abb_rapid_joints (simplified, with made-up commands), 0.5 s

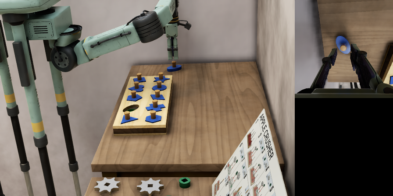R joints 15 109 -85 103 -70 91 85, 605 300 77, 0 -1 -100, 6 -100 1, 35. Torso joints 591. Base. Camera 842 -1661 751, -17 90 -41, 99 15 -8
MoveAbsJ [15.5,108.7,-84.5,103.0,-70.4,91.3,85.1], v10, fine, tool0;
g_MoveTo 35.3;
Set_torso [590.7];
Set_base [0.0,0.0,0.0];

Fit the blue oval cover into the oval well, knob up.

MoveAbsJ [15.4,107.7,-85.8,103.9,-71.9,89.7,85.3], v30, fine, tool0;
Set_base [0.0,-0.2,0.0];
